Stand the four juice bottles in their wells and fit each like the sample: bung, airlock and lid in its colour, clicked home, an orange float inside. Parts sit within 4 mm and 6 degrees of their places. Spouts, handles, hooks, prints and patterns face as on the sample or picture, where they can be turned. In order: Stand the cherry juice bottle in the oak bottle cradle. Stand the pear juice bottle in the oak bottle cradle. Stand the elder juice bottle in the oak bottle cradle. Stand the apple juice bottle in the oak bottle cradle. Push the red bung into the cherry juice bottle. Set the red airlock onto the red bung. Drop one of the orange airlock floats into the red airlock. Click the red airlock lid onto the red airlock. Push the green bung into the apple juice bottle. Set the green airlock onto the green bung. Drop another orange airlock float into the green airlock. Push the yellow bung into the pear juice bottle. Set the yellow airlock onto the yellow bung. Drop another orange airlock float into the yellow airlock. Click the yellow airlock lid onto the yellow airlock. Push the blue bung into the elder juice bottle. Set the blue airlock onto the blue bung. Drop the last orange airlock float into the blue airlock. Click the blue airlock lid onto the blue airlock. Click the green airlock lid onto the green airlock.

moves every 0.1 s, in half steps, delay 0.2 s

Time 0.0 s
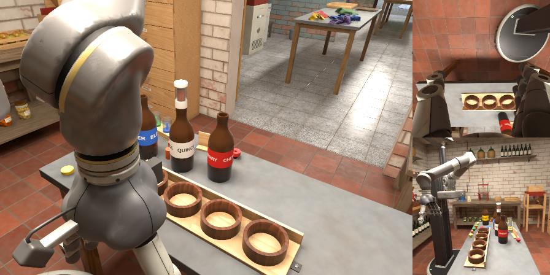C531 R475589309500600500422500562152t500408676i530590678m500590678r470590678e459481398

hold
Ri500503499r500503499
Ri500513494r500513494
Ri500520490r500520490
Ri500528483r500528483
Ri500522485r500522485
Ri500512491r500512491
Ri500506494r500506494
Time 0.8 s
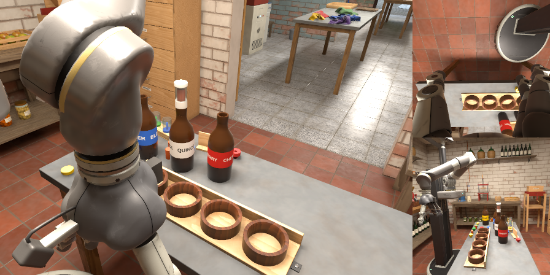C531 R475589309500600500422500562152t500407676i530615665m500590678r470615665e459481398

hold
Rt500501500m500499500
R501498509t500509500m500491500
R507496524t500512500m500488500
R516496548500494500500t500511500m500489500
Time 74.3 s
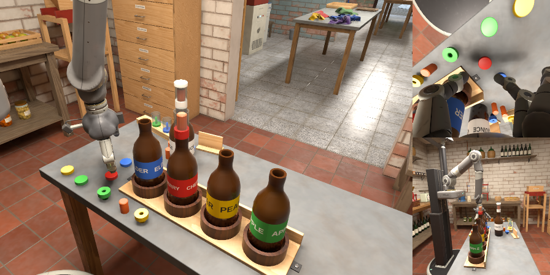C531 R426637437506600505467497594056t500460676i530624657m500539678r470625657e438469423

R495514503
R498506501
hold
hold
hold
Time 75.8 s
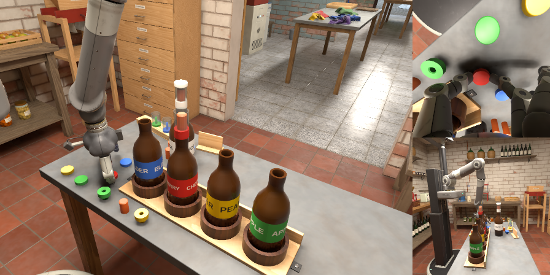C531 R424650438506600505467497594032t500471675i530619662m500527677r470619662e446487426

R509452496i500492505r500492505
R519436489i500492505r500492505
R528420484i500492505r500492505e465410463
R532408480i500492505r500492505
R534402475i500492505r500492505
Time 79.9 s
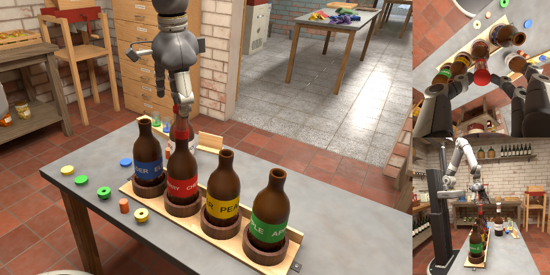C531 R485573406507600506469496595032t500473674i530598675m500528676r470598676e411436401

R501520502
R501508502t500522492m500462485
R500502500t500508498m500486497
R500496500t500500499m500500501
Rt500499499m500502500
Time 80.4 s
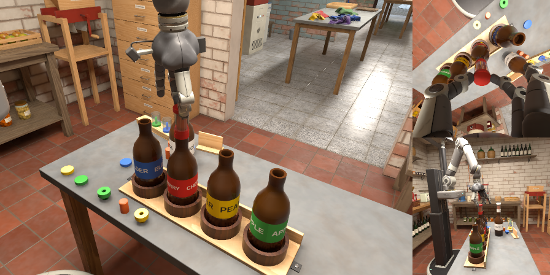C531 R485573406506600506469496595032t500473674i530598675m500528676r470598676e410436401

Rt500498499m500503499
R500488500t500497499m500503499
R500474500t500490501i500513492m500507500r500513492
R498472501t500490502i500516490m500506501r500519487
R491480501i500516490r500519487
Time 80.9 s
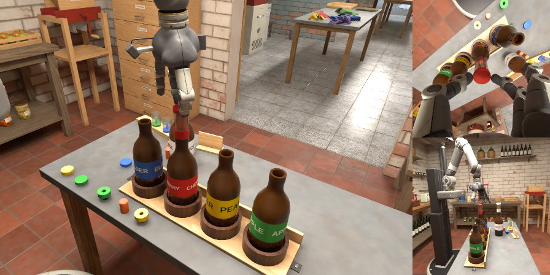C531 R485571406506600506469497595040t500469673i530598675m500533676r470598675e409435400

R477494501i500515489m500502501r500515489
R457508501t500498501i500512491r500509493
R435522504r500506495e470488491
R417534506i500505496e468488493
R410548506499500503500m500499500r500502498e479494497
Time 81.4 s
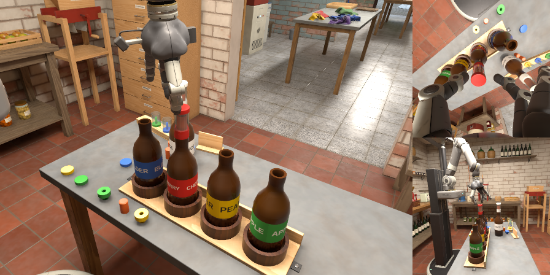C531 R480568406506600505469497595054t500461675i530620661m500538678r470621660e404432397

R414556505499502506500
R421566505498502508500
R427576506500502510500
R434584506500502510500
R441588506500500510500
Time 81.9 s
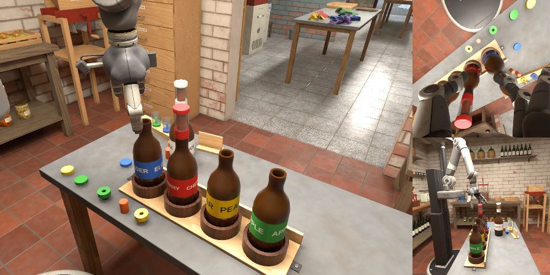C531 R455584408502600504470496595055t500460676i530624658m500538678r470624657e400431398

R450590508500502510500
R456594510498502508500
R456596510500502510500e596566519
R459594511500502510500
R457594512500502507500
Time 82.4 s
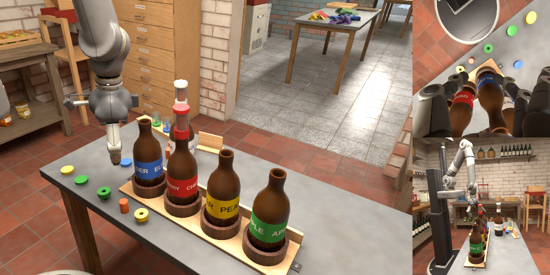C531 R440610411493600502472496596055t500460676i530624658m500538678r470624657e419443408

R456590513500502507500
R462578512502500506500
R469564511502500503500
R481544508
R492528503
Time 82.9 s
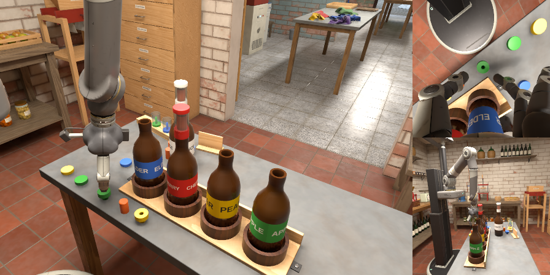C531 R428634414485599501474495596055t500460676i530624658m500538678r470624657e447466405

R497514499
R500506500
R500502500
hold
hold
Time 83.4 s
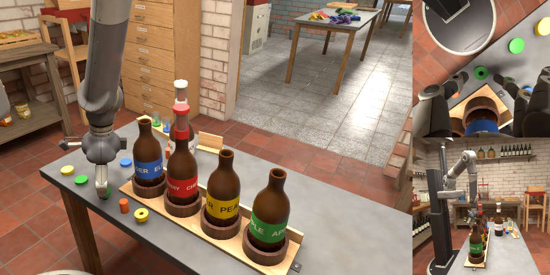C531 R426640414485599502474494596055t500460676i530624658m500538678r470624657e455476399

R500516500t500508500m500492500
R501532502t500512500m500488500e524540486
R501534502t500512500m500488500e526540485
R502526499t500501500m500499500e520532486
R500514500t500509497i500499501m500487496r500497503e512518492
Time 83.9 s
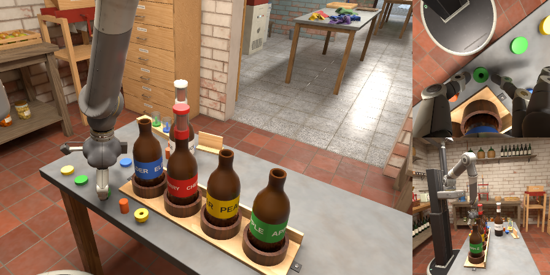C531 R426645415485599502474494597039t500467676i530624658m500530678r470624657e458480398

Rt500520492i500496503m500469487r500495505
Rt500532486i500492506m500454476r500493506
R500496500t500533486i500492507m500454475r500492506
R499484498i500492506r500492506
R502472496i500492506r500492506
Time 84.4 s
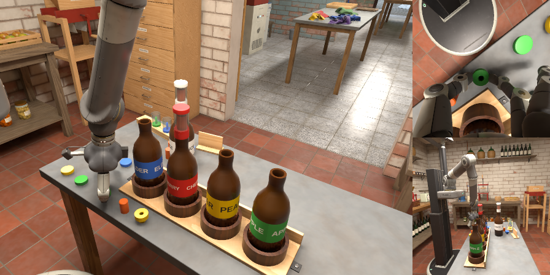C531 R426647415485599502474494596030t500471675i530619661m500525677r470620661e461485396

R508460483i500492505r500492505
R513450467i500492505r500492505
R524444447i500492505r500492505
R531440433i500492505r500492505
R537440426i500494503r500492504
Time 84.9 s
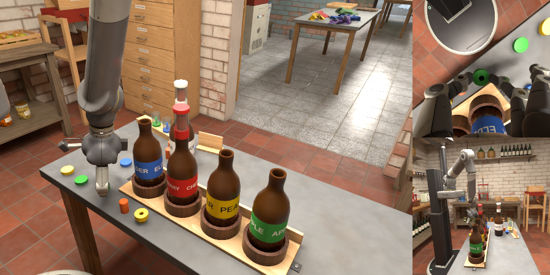C531 R429637409486599502474494596029t500472675i530607670m500525677r470607670e456474396

R541442426
R547444427e445446516
R550444427i500497501r500496502
R555446431i500496502
R559446433
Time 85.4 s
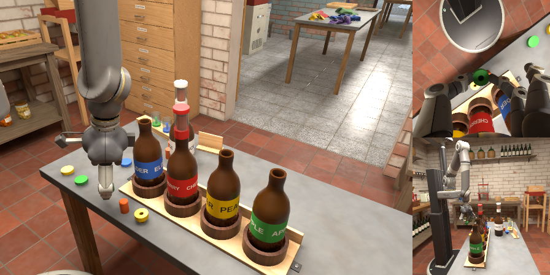C531 R440620389486599503474493596029t500472675i530599674m500525677r470598675e443455391

R564448437
R569448441
R575450446
R578450451e497498502
R582452461
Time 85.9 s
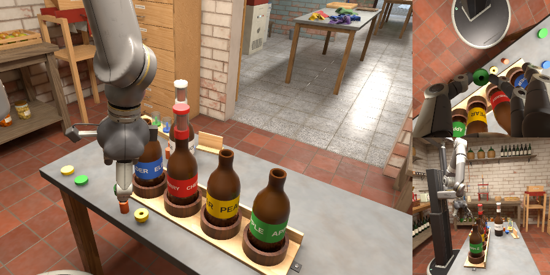C531 R457605371486599503474494596029t500472675i530595676m500525677r470594677e434446390

R588456469
R591458474
R594460482
R596464492
R598468498500502500500e531530506
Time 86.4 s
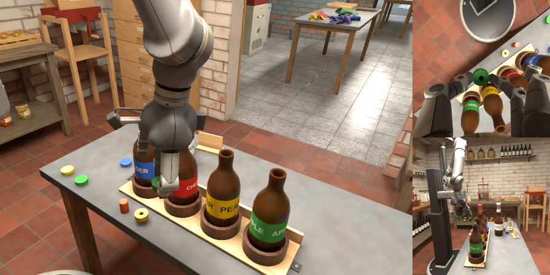C531 R481592362485599502474494596029t500472675i530595676m500525677r470594677e435447389

R599472503e534536508
R601474509
R599476514
R600480519
R600484522
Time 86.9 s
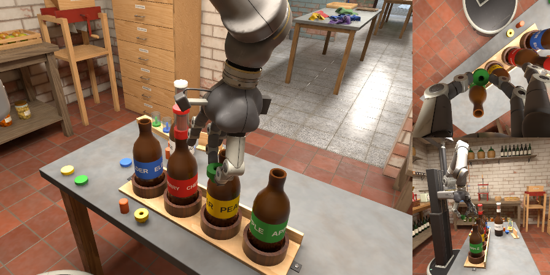C531 R509584362485599502475494597029t500472675i530595676m500525677r470594677e444456389

R596486524
R583490523
R567494520
R546500514
R526502506
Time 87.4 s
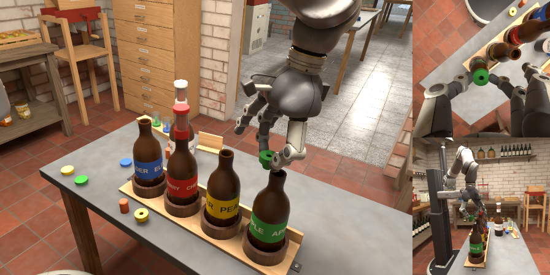C531 R534580368484599502475494597029t500472675i530595676m500525677r470594677e456471388

R512502504
hold
R501500502
hold
hold
R501510502
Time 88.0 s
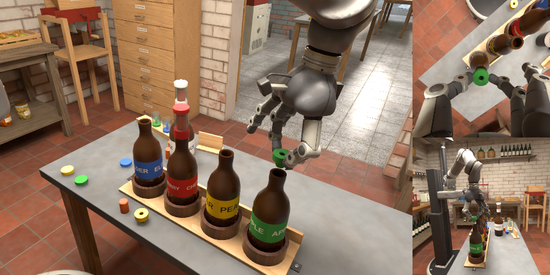C531 R539580370485599502475494597029t500472675i530595676m500525677r470594677e459477387

R502520503
R501528502e506516508
R500530500
R498530501
R499526498
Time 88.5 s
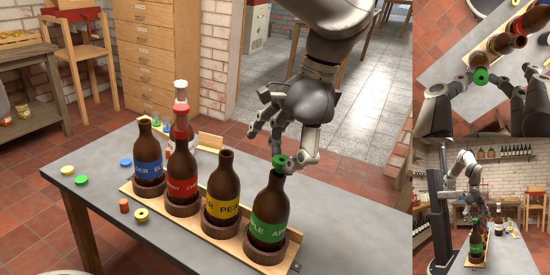C531 R540585370485599502475494597029t500472675i530595676m500525677r470594677e460479388

R499528498
R502528499
R502528499
R502532499
R502532499
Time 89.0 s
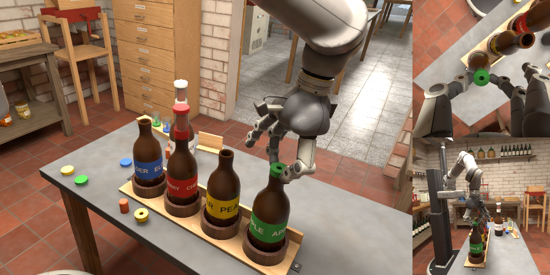C531 R540590371486599502475494597029t500473674i530595676m500526677r470594677e462482388

R500530500
hold
hold
R500518500
R500508500t500522492i500499500m500462484
R500500500t500508498i500499500m500486497
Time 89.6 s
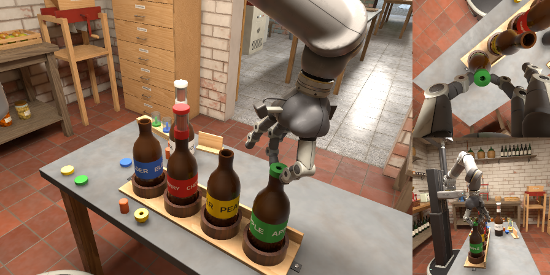C531 R540591370486599503475494597029t500474673i530595676m500527676r470594677e462482387

R500494500t500499500i500501500m500500501
Rt500498500i500501500m500502500
Rt500498499m500502499
R500488500t500497499m500503499
R500474500t500491501i500514492m500507500r500515492
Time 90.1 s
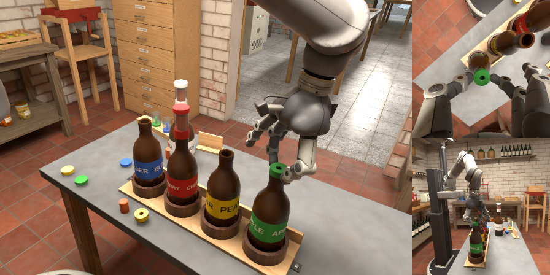C531 R540590370485599503475494597035t500471674i530596676m500529678r470594677e461481387

R497462507t500491502i500520488m500508501r500520488
R493460515t500492502i500520487m500505501r500521487
R483466538i500516489r500516489
R471478561i500511492r500512491e473470542
R464488583i500507494r500507494
